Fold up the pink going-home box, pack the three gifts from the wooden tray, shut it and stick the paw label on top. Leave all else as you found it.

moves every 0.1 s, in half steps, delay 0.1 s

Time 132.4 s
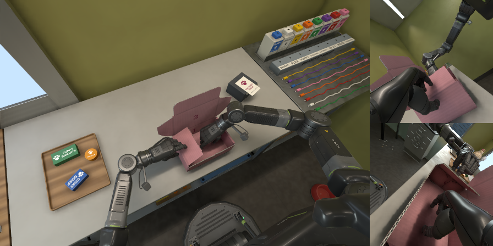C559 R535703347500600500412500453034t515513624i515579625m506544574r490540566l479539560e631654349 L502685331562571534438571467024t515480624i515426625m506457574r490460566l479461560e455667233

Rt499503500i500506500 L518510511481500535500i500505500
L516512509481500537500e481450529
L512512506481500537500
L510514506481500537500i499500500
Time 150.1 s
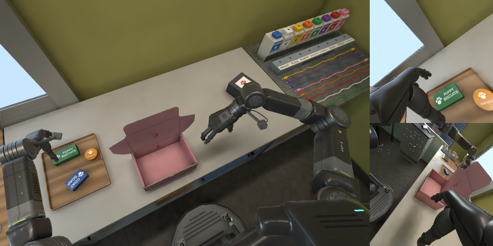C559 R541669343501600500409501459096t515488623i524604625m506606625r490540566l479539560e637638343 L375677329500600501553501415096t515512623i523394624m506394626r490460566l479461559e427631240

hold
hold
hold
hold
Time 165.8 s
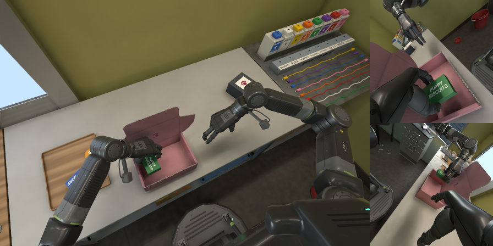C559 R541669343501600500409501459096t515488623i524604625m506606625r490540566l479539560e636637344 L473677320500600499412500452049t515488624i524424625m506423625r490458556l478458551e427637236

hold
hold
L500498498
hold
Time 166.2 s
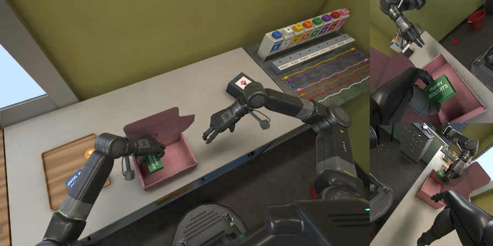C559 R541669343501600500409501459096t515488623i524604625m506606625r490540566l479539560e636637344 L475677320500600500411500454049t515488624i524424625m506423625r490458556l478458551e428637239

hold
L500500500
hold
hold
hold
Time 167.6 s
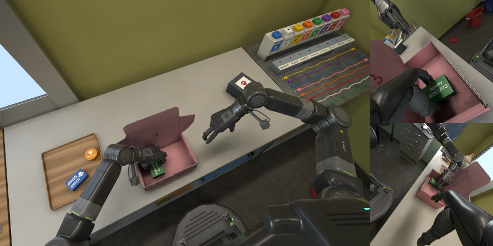C559 R541669343501600500409501459096t515488623i524604625m506606625r490540566l479539560e636638344 L475699320500600500410500456049t515488624i524424625m506423625r490458556l478458551e430646239

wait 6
Li500507499m499507498r500499500
hold
hold
Lt501493499i500503499m500503499
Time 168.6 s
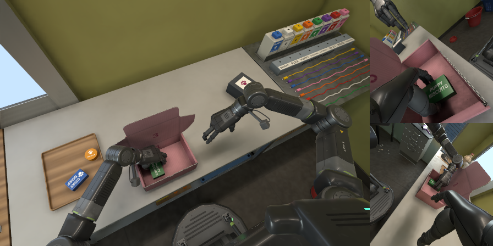C559 R541669343501600500409501459096t515488623i524604625m506606625r490540566l479539560e636638344 L475701320500600500410500456050t515488624i524423625m506423625r490457556l478458551e430647239

Lt500499500i499500500m501500500r500501500
Lt500501500i500499500m500499500
Lt500501500i500498500m500498500
Lt500502500i500498500m500498500
Lt500502500i500497500m500497500
Lt500505500i500493500m500493500r500500503l500501503
Lt500502500m500494500r500501503
Lr500501507l501502506
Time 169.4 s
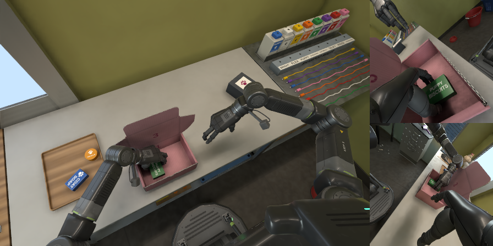C559 R541669343501600500409501459096t515488623i524604625m506606625r490540566l479539560e636638344 L475701320500600500410500456059t515492624i524418625m506418625r490459557l478459551e430647239

Lt500499500i500499500
L500478498t500499500r500501503l500500503
L500442498r500500502l500500502
L500410498r500500502l500500502
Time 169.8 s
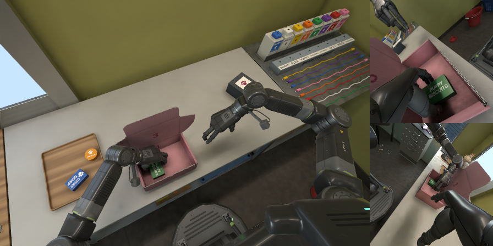C559 R541669343501600500409501459096t515488623i524604625m506606625r490540566l479539560e636638344 L475699320500600500410500456063t515493624i524414625m506414625r490460563l478460557e429646239

L502400498r500500502e492458504
L496410494500496500500r500500502e490456494
L484424489500488500500r500500501e489464482
L471450479500476500500
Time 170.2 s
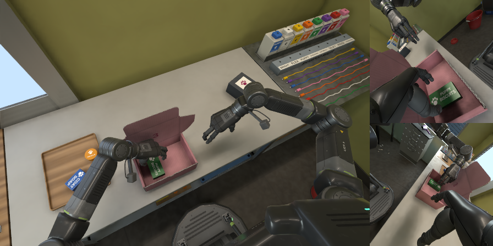C559 R542669343501600500409501459096t515488623i524604625m506606625r490540566l479539560e636638344 L475683320500600500410500455063t515492624i524414625m506414625r490460566l478461559e428639239

L461472473500468500500
L457488472500462500500
L453494470500460500500
L453496470500458500500
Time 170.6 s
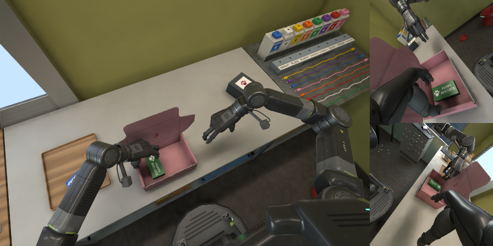C559 R541669343501600500409501459096t515488623i524604625m506606625r490540566l479539560e636637344 L468676316500600500421500439063t515492624i524414625m506414625r490460566l478461559e426636230

L451498468500458500500
L453498468500460500500
L451498468500460500500
L451496470500460500500
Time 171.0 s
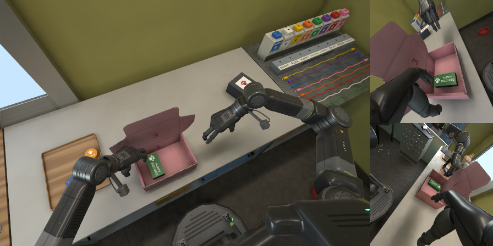C559 R541669343501600500409501459096t515488623i524604625m506606625r490540566l479539560e636637344 L458676310500600500441500419063t515492624i524414625m506414625r490460566l478461559e424634217

L451496472500458500500
L453496474500460500500
L451498476500460502500
L451500480500460502500
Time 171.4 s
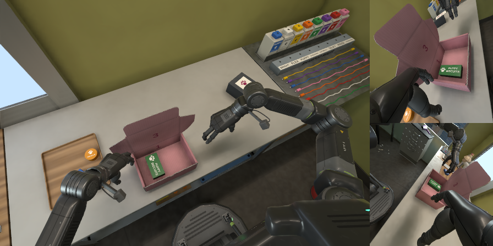C559 R541669343501600500409501459096t515488623i524604625m506606625r490540566l479539560e636637344 L448676304500600500466500406063t515492624i524414625m506414625r490460566l478461559e425632206

L451500482500458500500
L449500486500458500500
L448500490500460500500
L448502494500460500500
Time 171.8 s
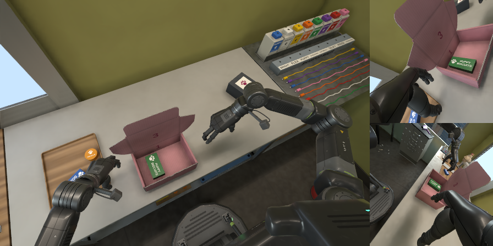C559 R541669343501600500409501459096t515488623i524604625m506606625r490540566l479539560e636637344 L438676301500600500493500400063t515492624i524414625m506414625r490460566l478461559e426630199

L448502496500460500500
L448502500500460502500
L448502502500460502500
L446502506500458502500
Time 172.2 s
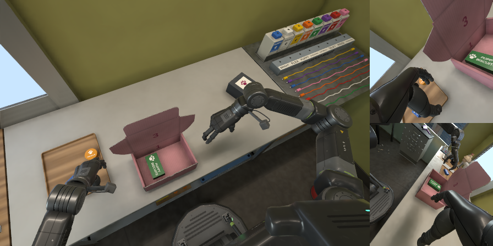C559 R541669343501600500409501459096t515488623i524604625m506606625r490540566l479539560e636637344 L428677300500600500520500402063t515492624i524414625m506414625r490460566l478461559e426630198

L446504508500458500500e497500516
L446504510500460500500e495496524
L446504510500460500500e495500524
L444502510500460502500
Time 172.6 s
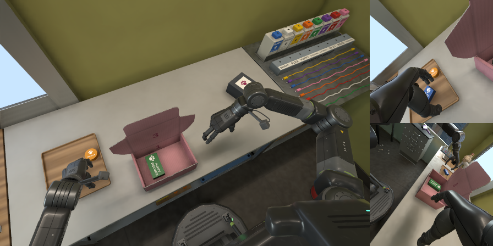C559 R541669343501600500409501459096t515488623i524604625m506606625r490540566l479539560e636637344 L417678301500600500547500412063t515492624i524414625m506414625r490460566l478461559e426630200

L446502510500460502500
L446504510500460502500
L446504510500458500500
L450514510500462500500
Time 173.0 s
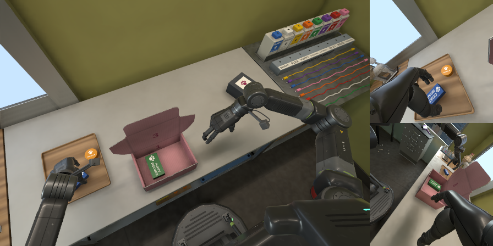C559 R541669343501600500409501459096t515488623i524604625m506606625r490540566l479539560e636638344 L406679303500600500569500428063t515492624i524414625m506414625r490460566l478461559e425631206

L460530508500468502500
L472536505498478502500
L488520500
hold
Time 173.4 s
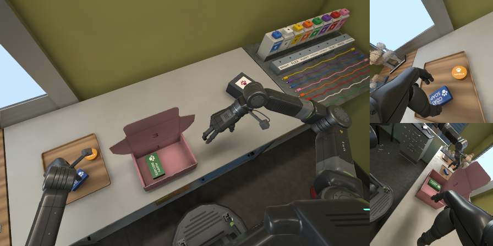C559 R541669343501600500409501459096t515488623i524604625m506606625r490540566l479539560e636638344 L397685305500600500584500446063t515492624i524414625m506414625r490460566l478461559e424634213

hold
hold
hold
hold
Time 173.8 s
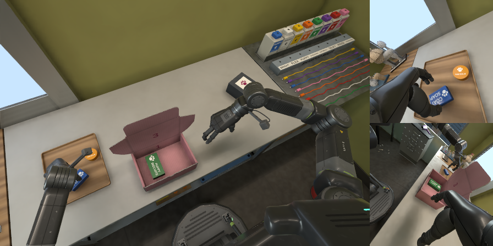C559 R541669343501600500409501459096t515488623i524604625m506606625r490540566l479539560e636638344 L397685305500600499584500446063t515492624i524414625m506414625r490460566l478461559e424634212

hold
L502496500
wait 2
L502526502t500501500i500499500m500498500
L502552502
L504568502500502500500
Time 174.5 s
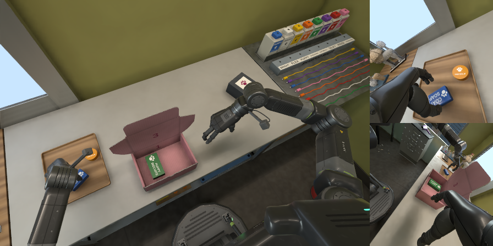C559 R541669343501600500409501459096t515488623i524604625m506606625r490540566l479539560e636638344 L397688305500600499584500446064t515493624i524414625m506413625r490460566l478461559e424635213

L504562500i500499500
L502550500
L502534500
L502514500
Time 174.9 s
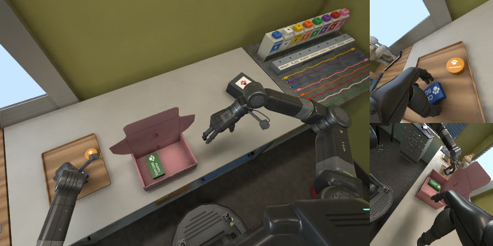C559 R541669343501600500409501459096t515488623i524604625m506606625r490540566l479539560e636638344 L397700306500600500583500445065t515493624i524413625m506413625r490460566l478461559e425639214

hold
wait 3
Lt500497500i500503500m500503500
Lt500495500i500505500m500505500
Lt500495500i500505500m500505500
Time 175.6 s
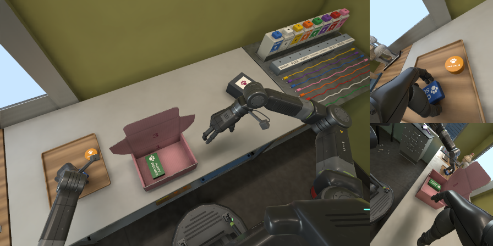C559 R541669343501600500409501459096t515488623i524604625m506606625r490540566l479539560e636638344 L397701306500600500583500445064t515493624i524413625m506413625r490460566l478461559e425639214

Lt500495500i500505500m500505500
Lt500496500i500505500m500505500
Lt500496500i500505500m500505500
Lt500496500i500505500m500505500
